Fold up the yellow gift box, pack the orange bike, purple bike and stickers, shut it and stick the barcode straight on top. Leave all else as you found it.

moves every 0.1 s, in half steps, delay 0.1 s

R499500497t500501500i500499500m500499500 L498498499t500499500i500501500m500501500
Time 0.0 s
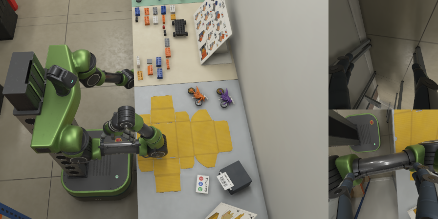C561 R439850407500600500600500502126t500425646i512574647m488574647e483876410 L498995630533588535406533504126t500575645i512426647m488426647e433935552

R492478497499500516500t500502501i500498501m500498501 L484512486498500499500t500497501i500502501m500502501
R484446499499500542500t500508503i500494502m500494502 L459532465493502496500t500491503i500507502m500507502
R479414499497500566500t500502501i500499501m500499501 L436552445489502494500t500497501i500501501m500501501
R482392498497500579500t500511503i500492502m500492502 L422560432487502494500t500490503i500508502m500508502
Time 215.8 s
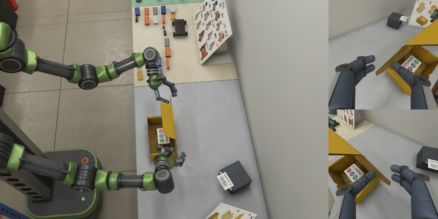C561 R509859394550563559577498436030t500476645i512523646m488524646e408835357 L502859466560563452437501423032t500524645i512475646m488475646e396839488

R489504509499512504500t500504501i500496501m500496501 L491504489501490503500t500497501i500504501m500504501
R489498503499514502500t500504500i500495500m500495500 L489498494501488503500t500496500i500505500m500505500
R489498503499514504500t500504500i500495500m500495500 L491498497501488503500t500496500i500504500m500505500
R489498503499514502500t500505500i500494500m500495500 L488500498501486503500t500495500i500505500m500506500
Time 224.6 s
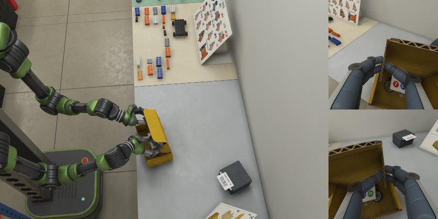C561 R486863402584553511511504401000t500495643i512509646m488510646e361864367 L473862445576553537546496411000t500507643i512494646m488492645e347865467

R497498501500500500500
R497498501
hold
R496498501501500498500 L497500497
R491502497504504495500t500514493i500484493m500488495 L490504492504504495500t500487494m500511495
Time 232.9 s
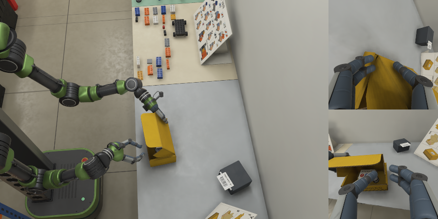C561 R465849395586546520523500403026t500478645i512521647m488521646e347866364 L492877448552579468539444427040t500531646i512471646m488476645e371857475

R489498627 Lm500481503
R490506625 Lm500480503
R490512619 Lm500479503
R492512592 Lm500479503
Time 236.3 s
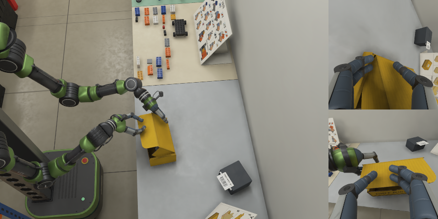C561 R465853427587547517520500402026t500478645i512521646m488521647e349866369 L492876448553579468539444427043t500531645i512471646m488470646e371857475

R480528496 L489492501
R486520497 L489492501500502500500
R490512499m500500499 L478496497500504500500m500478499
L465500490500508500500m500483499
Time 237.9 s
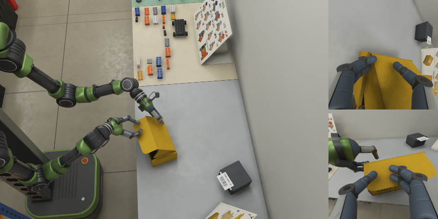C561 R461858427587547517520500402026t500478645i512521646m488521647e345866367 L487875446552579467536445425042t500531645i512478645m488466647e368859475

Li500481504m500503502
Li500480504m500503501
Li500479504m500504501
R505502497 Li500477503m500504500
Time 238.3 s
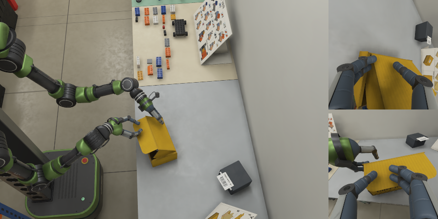C561 R461858427587547517520500402025t500478645i512521646m488521647e345866367 L487875446552579467536445425041t500531645i512477645m488467647e368859475

Li500476503m500505500
Li500475503m500506500
Li500474503
R501500496 Li500473503m500507500
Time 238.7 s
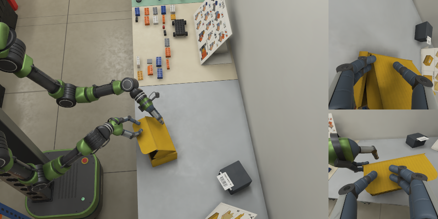C561 R462858427587547517520500402025t500478645i512521646m488521647e345866367 L487875446552579467536445425042t500531645i512476645m488467647e368859475

Li500472503
Rm500501500 Li500471502m500508499
Li500470502
Li500469502m500509499
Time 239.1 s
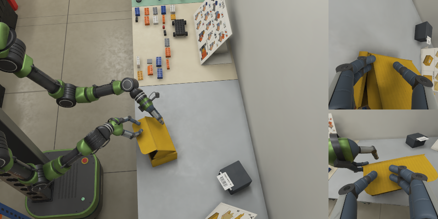C561 R462858426587547517520500402025t500478645i512521646m488521647e345866367 L487875446553579467536445425042t500531645i512475645m488467647e368859475

Li500469502m500509499
Li500468502m500510499
Li500484501m500507499
Li500515499m500497501
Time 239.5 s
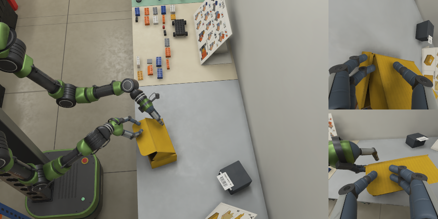C561 R462858426587547517519500402026t500478645i512521646m488522647e345866367 L487877445552579467536445425050t500531645i512447648m488480645e367859475

Li500522499m500494502
Li500518498m500492502
Li500509499m500490503
L496496499t500503500i500501500m500485503
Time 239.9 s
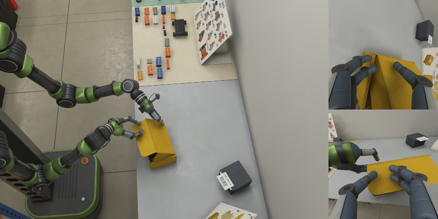C561 R462858426587547517520500402026t500478645i512521646m488522647e345866367 L487877445552579466536444425040t500531645i512466647m488480645e367859475

Rm500499499 L496484501i500499500m500483503
L497472503m500481502
L496464507m500483502
Rm500499500 L489464507500496500500t500498500i500502500m500491501
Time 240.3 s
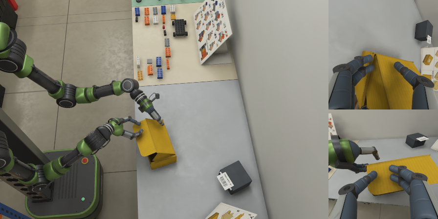C561 R462858426587547517520500402026t500478645i512521646m488521646e345866367 L487875445551579466536444425049t500533645i512468647m488466647e367859475

L477474505500490500500m500503500
L471490499500486500500m500508499
L472504495500486500500m500508499
L478510495500488500500m500505499
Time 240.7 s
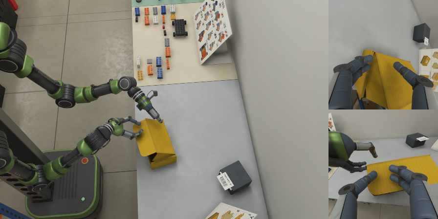C561 R462858426586547517520500402026t500478645i512521646m488521646e345866367 L484871446553579469540444427046t500531645i512470647m488466647e363861474

L485512495500490500500
Rm500499501 L489508496
Lm500501500
hold
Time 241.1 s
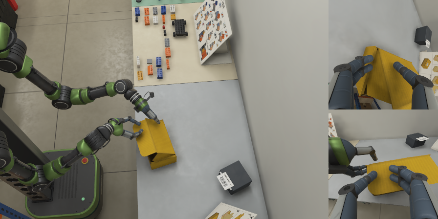C561 R462858426586547517520500402025t500478645i512521646m488521647e345866367 L482873445554579471544444429045t500531645i512470647m488469646e360862474

L498500499
hold
Rm500501500
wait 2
L500504494
L502508488
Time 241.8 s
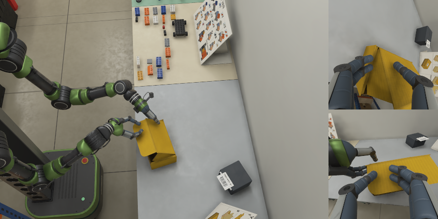C561 R462858426586547517520500402025t500478645i512521646m488521647e345866367 L482873445555579472544444430044t500531645i512470647m488470646e360862474

Rm500501500 L503514486
L502516488
L501520490
R498498499500498500500m500501500 L499520491
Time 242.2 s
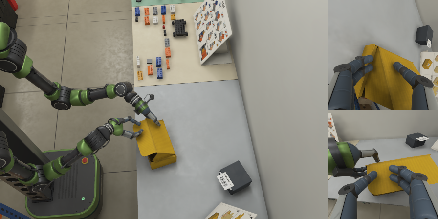C561 R462858426586547517520500402025t500478645i512521646m488521647e345866367 L482876443555579472544444430044t500531645i512470647m488471646e360862473

R497490489500488500500 L497518495
R496484480500478500500
R491484470500480500500 Lm500497501
R484494467 Lt500498500m500495502
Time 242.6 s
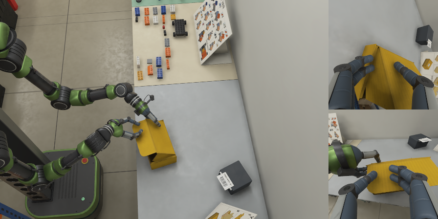C561 R462856424585547524528500404026t500478645i512521646m488521647e346866367 L482876443555579472544444430044t500533646i512470647m488474645e360862473

R485512476500494500500 L499512496t500497500m500494502
R490530486 Lm500493503
R499544496 Lt500496500m500492503
R506550500
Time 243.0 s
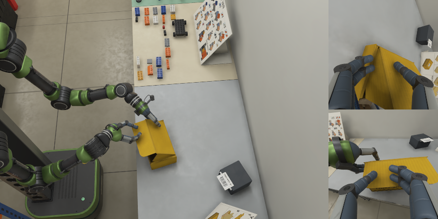C561 R460860421584547527530500405026t500478645i512521646m488521646e343867365 L482876443555579472544444429042t500531646i512470647m488474645e360862473

R512550502 Lm500491503
R518548504 Lm500490503
R525546506 Lm500489503
R531540508 Lt500501500m500488503
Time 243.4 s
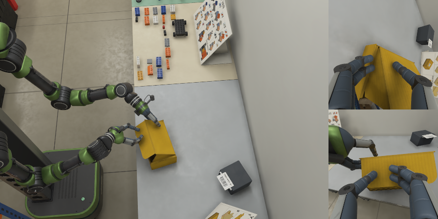C561 R462867422584547526530500405025t500478645i512521646m488521646e342867365 L482876443554579472544445429040t500529646i512470647m488474646e361862473

R534532511m500501501 Lm500487503
R532526511
R527520509t500499500 Lt500501500m500486503
R521516507 Lm500485503
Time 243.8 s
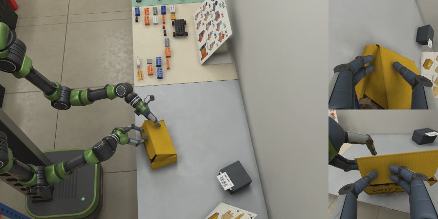C561 R467872423584547526530500405025t500479645i512521646m488522647e346866366 L482876443555579472544445429041t500530646i512470647m488474646e361862473

hold
Rt500497501 Lm500484503
Ri500500501 Lm500483503
R504502501 Lm500482503
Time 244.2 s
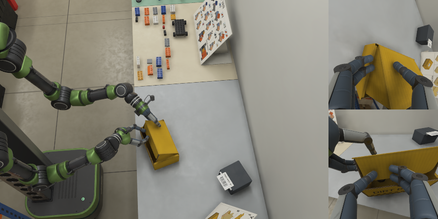C561 R468873424584547526530500405026t500478645i512521646m488522647e347866366 L483876443555579472544444429042t500531646i512470647m488474646e361862473

hold
Lm500481503
Ri500501501 Lm500481502
Lm500480502
R501504503 L497516497504504501500
R499508502 L496516492512510502500m500479502
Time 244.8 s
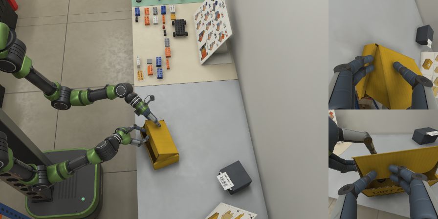C561 R469873424584547526530500405027t500477646i512520646m488522647e347866367 L483876443555579472544444429042t500531646i512470647m488473646e361862473

R497512501 L497518491520516504500
R496512501i500502502 L496518488526520504500m500478502
R492510497t500501500 L496520488527520507500t500501500
R491504497 L494520487529520508500m500478502
